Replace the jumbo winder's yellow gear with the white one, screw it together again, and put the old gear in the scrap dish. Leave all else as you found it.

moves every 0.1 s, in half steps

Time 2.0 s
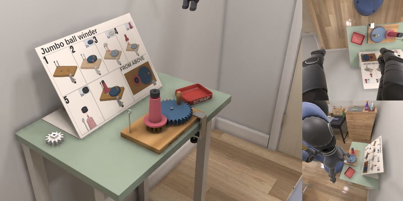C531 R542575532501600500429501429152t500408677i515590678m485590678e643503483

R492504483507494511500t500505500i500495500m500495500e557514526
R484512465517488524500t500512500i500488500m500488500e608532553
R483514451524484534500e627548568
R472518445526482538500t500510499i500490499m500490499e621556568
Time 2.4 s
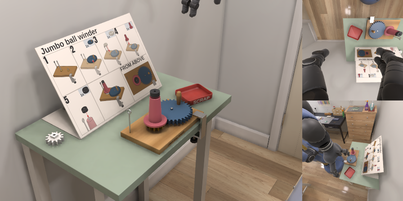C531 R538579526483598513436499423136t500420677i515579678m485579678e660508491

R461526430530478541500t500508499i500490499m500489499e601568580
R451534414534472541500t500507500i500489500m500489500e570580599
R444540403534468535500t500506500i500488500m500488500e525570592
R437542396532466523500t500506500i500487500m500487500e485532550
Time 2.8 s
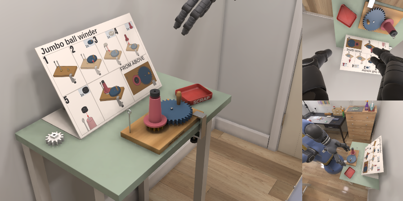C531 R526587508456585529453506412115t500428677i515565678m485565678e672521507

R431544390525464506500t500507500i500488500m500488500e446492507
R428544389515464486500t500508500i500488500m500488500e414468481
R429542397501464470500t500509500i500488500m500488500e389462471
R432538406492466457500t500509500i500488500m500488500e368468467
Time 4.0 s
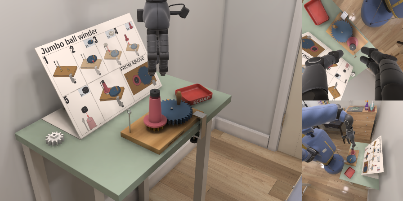C531 R500604469500600500506500400048t500463677i515533678m485533678e614510490

Rt500511497i500490498m500489498
Rt500503500i500498500m500498500
Rt500510498i500494499m500495499
Rt500498501i500505501m500505501
hold
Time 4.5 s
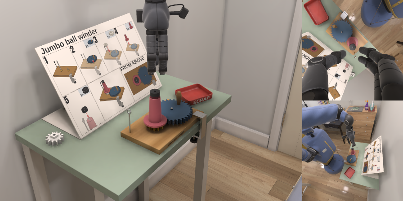C531 R499605469500600500506500400034t500470675i515527677m485528677e613510490

R502496496t500496502m500505501
Rt500498501
R502496496
hold
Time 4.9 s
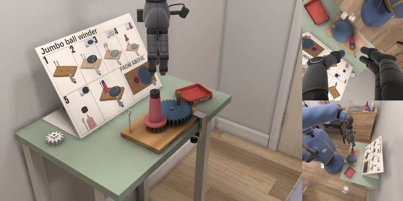C531 R500604468500600500506500400043t500466677i515532678m485532678e614510490

hold
R500504496502518500500t500504500i500497500m500496500
R500510496500540500500t500506498i500496499m500496499
R500518498500562500500t500503500i500498500m500497500e489522533
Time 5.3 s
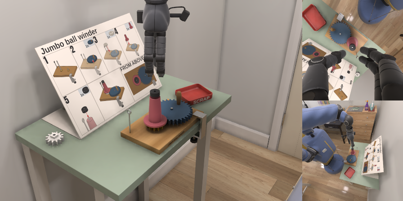C531 R500606468500600500486500401037t500470676i515529677m485529678e613511493

R500524498500578500500t500506498i500495499m500495499e486526538
R500526496500588500500t500512497i500491498m500490498e480530542
R500528496500590500500t500501500i500499500m500499500e479534546
R502528498500592500500t500495502i500503501m500503501e480534544
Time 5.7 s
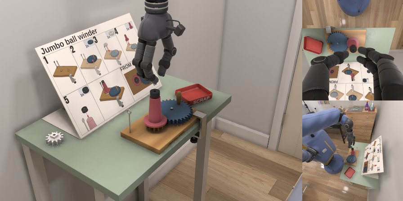C531 R500612468500600500428500431025t500476675i515525677m485524677e609517501

R500528496500592500500i500505502e480534540
R500526496498592500500e480534538
R500528496498594498500e480534538
R500528498500592500500e480534536
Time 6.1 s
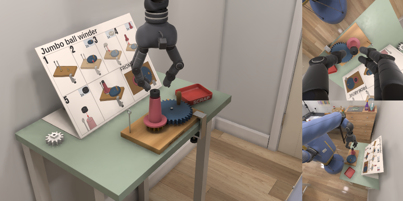C531 R500619468500600500400500494036t500470677i515529678m485528678e605524509

R500526498500586500500e483530530
R502520498500572500500e497508508
R502514496500554500500e511484485
R501506494500532500500e512480479
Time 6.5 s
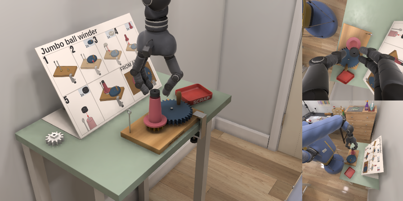C531 R500623468500600500409500542036t500470677i515529678m485528678e604525510

R500502496500512500500e509486487
hold
hold
R500498498500500500500
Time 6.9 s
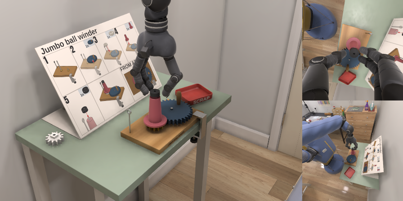C531 R500624468500600500410500544036t500470677i515529678m485528678e605523508

hold
Rt500504500i500495500m500496500
Rt500505500
Rt500505500i500495500m500495500
Rt500505500i500495500m500495500
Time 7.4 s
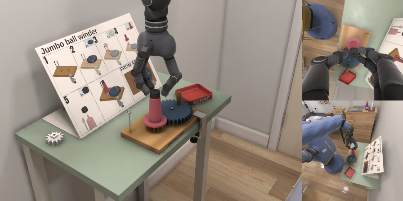C531 R500624468500600500410500544028t500474677i515525678m485525678e605523508

Rt500505500i500499500m500496500
Rt500505500m500495500
Rt500505500m500499500
Rt500502500m500501500
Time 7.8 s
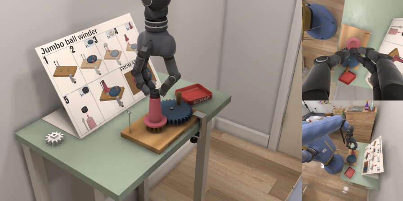C531 R500624468500600500410500544021t500480677i515525679m485522678e605523508

Rt500503499i500495499m500497499
Rt500507497i500491498m500492498
R500498498500494500500t500509496i500490497m500491497
R500498498500460500500t500507497i500493498m500493498e507494493
R500498498500422500500t500507497i500492497
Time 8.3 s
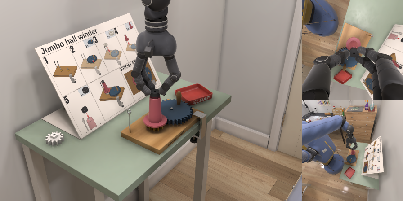C531 R500624469500600500403500525018t500481676i515524678m485519677e606522507

R500498498500404500500e510482477
R498498498500400500500t500509497i500490497m500494498
R497500494500400502500t500509497i500489497e510480475
R497500494500402502500
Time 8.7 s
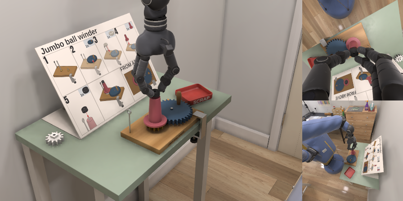C531 R499623469500600500412500453015t500482676i515522678m485517677e608518501

R499500494500400500500t500505498i500493498m500500501e507480473
R499500494500400500500t500503499i500496499m500502501
R501502494500402500500e509482471
R501502494500402500500
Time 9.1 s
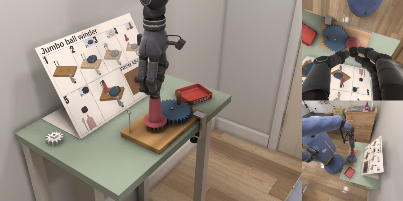C531 R498623469500600500466500406016t500481676i515522678m485518677e610513495

R501500494500400500500
R502500496500398502500e509480467
R504502496500396502500
R503502494502396500500
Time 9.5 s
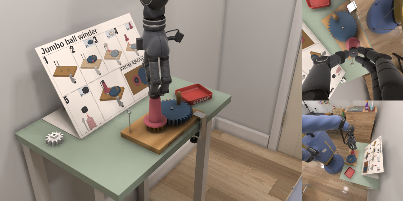C531 R498623469500600500542500409017t500480676i515520678m485519677e612508487

R502502496502396500500e504480459
R502502496500396500500t500506499i500499500m500499500
R501502494500398500500e504482459
R501502494500398500500
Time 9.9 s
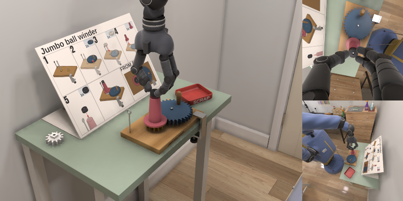C531 R498623469500600500593500464017t500480677i515520678m485519677e613504477

R501502494500396500500e502484456
R502502496500396500500
R504502496500396500500
R504502496500396500500e499486454
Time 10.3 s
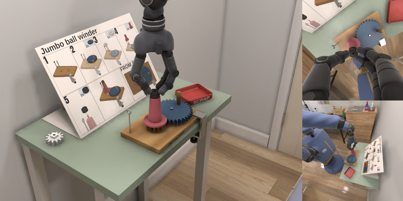C531 R498623468500600500591500541017t500480677i515520678m485519678e614500467

R504502496500398500500
R504502496500398500500
R504502496500396500500e497488452
R506504497500396502500
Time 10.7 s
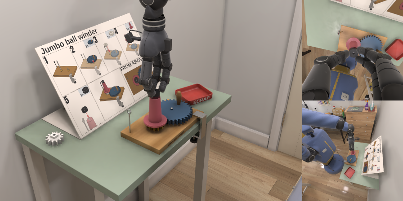C531 R498623468500600500536500593017t500480677i515521678m485519678e614497456

R506504497500398500500
R504502498500398500500e491494447
R504502498500420500500
R504502498500462500500
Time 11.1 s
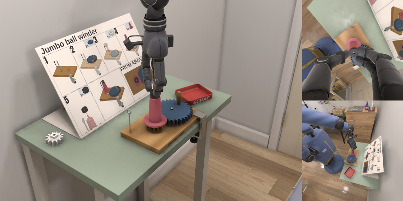C531 R499623468500600500473500596017t500481676i515521678m485520678e613496445

R502504500500490500500
hold
hold
R500498498500500500500
hold
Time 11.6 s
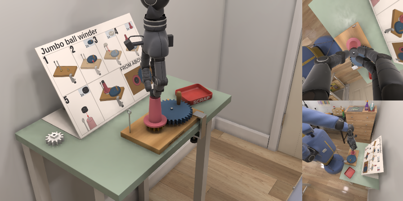C531 R499623468500600500471500596017t500481676i515521678m485520678e613496445

hold
hold
R500498498500500500500
hold
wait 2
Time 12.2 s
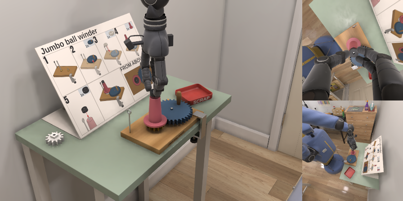C531 R499623468500600499470501596017t500481676i515521678m485520678e613496445

hold
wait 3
R502502498502504500500t500503498e497502510
R502504498502508500500t500501500i500499500m500499500e498504520
R502504498500512500500t500499500i500501500m500501500e499504526
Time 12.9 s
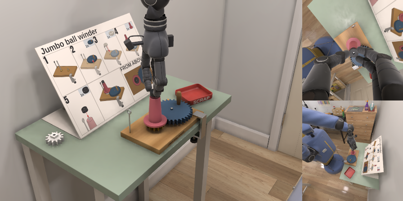C531 R499623468500600500474500597017t500481676i515521678m485520678e613496447

R502504498500520500500t500498500i500502500m500502500e500506538
R500504498500552498500t500497500i500504500m500504500e501518590
R498504498500586498500t500496500i500505500m500505500e498536643
R496502500500600500500t500491500i500508500m500507500e490552662
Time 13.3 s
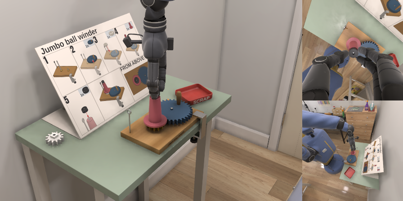C531 R498624468500600499521501598026t500476677i515525678m485524678e614500466

R498498498502600500500t500491500i500505500m500505500e479564655
R500498496502600498500t500493500i500502500e473558615
R500498496500600498500t500498500i500499500
R498498496500598498500t500501500
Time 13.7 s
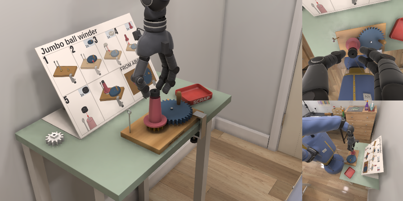C531 R498624468499600499582501557037t500469677i515529678m485528678e611511492

R500498498500598498500
R500500500500598498500e483520530
R500500500500598498500
R500500498502600498500
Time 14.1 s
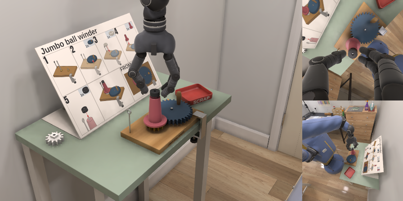C531 R498624469500600500599500485036t500470677i515528678m485528678e608516499

R500500498500600498500e485524528
R500500498500598500500
R502498498500592500500e492516519
R502498498500586498500e495508509
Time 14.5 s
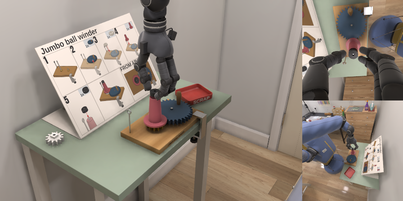C531 R499624469499600500564500423036t500470677i515528678m485528678e606520505

R500500498500586498500
R500500498500592500500e488520521
R502500498500596500500
R502498496500596500500e488522523
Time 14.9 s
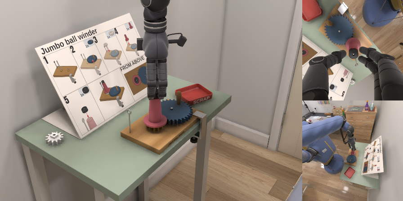C531 R499624469499600500500500400036t500470677i515528678m485528678e605524509

R502500498500596498500
R502498496500594498500e488520521
R502500498500594500500
R502498496500594500500e492520521
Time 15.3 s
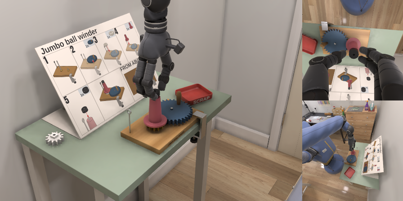C531 R499624469500600500434500425036t500470677i515528678m485528678e602528513

R500500496498594500500
R500498496500594500500e490520517
R502500498500592498500
R499498494500588498500e500498498
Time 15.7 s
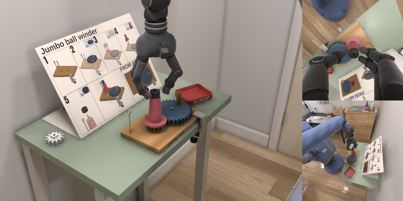C531 R499625469500600500401500486036t500470677i515528678m485528678e600532517

R500500496500588500500e505488489
R501498494500592500500
R500500496500576500500e493514513
R498500498500540500500
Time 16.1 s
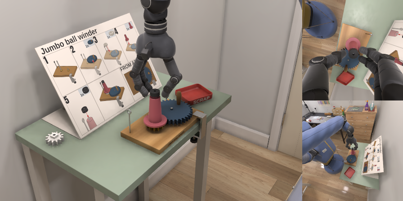C531 R499625468500600500410500543036t500470677i515528678m485528678e600532516

hold
hold
hold
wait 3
R498498498
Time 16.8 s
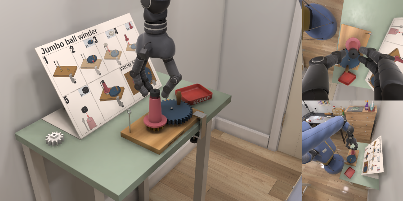C531 R499625468500600500411500545036t500470677i515528678m485528678e600532516

hold
hold
hold
R502498496500498500500t500505500i500495500m500495500e506494497
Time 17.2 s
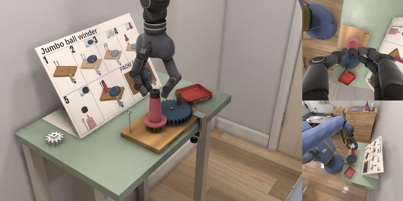C531 R499625468500600500410500545035t500470677i515528678m485528678e599532516

R502498496500496500500e509488491
R500496496500496500500t500505500i500495500m500495500e507492493
R500498498500496500500t500505500i500495500m500495500
R500498498500496500500t500505500i500495500m500495500
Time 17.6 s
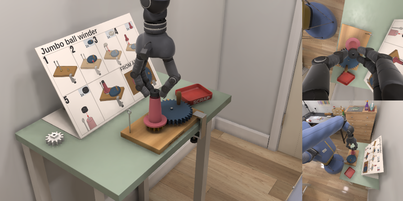C531 R499625468500600500409500542023t500476677i515522678m485522678e601530514

R500498498500490500500t500501500i500495500m500495500
R500498498500458500500t500499500i500499500m500495500
R500498498500424500500t500502499i500498499m500499499e509486489
R500498498500408500500t500507498i500496498m500498499
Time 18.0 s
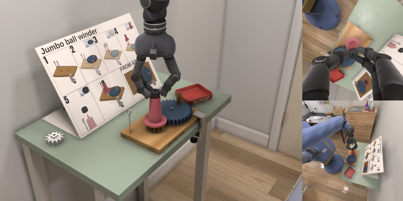C531 R499625469500600500400500504022t500476677i515521679m485519678e602528513

R502498498502404502500t500510497i500493498m500497499e512482483
R500498498500404502500t500510496i500492497m500495498
R500496498500404500500t500509497e510482481
R500498498500404500500i500492497m500494498
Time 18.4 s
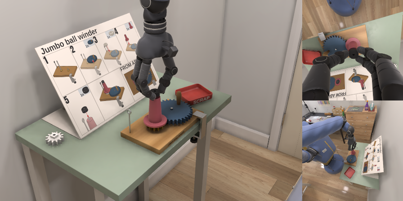C531 R499625469500600500423500436019t500478676i515521678m485519678e604524509

R500496496502406500500i500491497e510480477
R500496498502406500500
R500496498500402500500e510478475
R500496498500400502500
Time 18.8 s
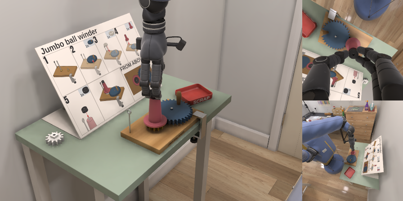C531 R498625469500600500486500401019t500478676i515521678m485519678e606520503

R500496496500400502500e512480475
R500496496500402500500
R500496496502400500500e509478469
R500496496502400502500
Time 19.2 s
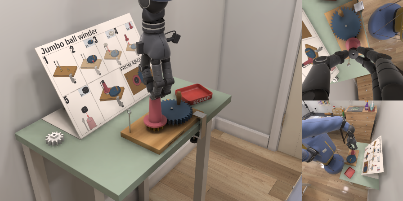C531 R498625469500600500558500418019t500478676i515521678m485519678e608515497

R502498498500400502500e511478467
R502496498500400500500
R502496496502400500500
R500498496500402502500e509480465
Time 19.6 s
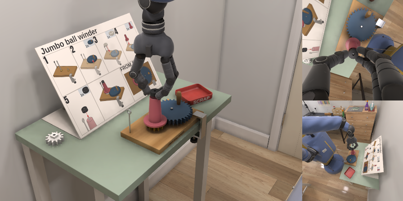C531 R498625468500600500598500480019t500478676i515520678m485519678e610510489

R502496498500402502500
R502496496500400502500
R500498496500400500500
R502498498500398500500e506482455
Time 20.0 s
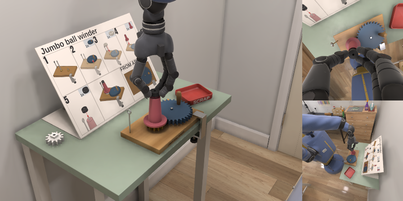C531 R498625468501600500585500553019t500478676i515520678m485519678e612506481

R502496496500398502500
R502496496500396502500
R502496498500394502500
R502498498500396502500e503482451
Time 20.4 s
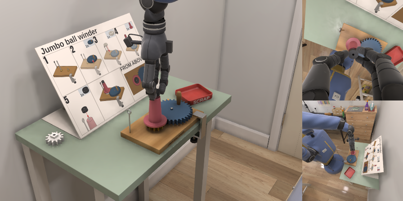C531 R498625468500600500522500598019t500478677i515520678m485519678e613502471

R502496496502396502500
R502496496502412500500
R500498496500452500500
hold
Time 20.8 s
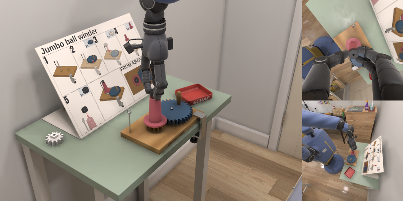C531 R499625468500600500471500596019t500478676i515521678m485519678e613499461

R500496498
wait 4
R500496496
hold
hold
R500496496500502500500t500505499i500495499m500496499e497504512
